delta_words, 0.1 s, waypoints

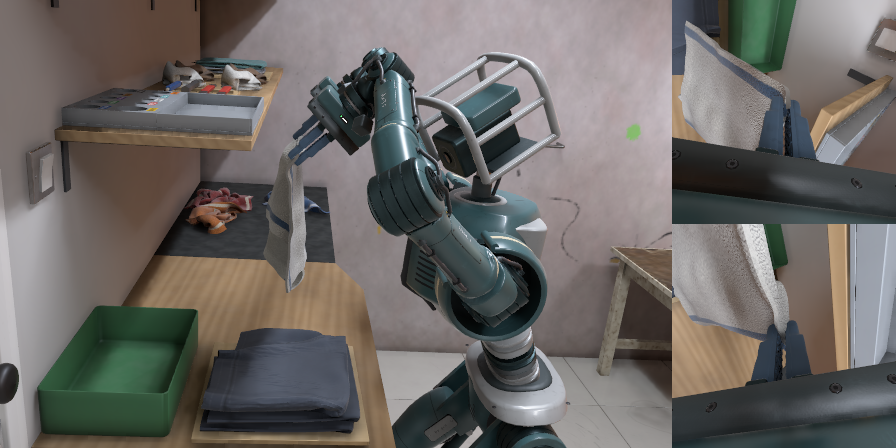R -55 235 1273, -71 70 -3, -70 -71 -4, 6. L -51 234 1092, -71 70 7, -70 -71 -2, 4. Base. Camera 1516, 2 31 95, 100 -6 0

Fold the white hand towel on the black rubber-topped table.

R left 1 down 1 away 1 tipaway 0 close 2 L right 0 tipaway 0 close 4 B494430501
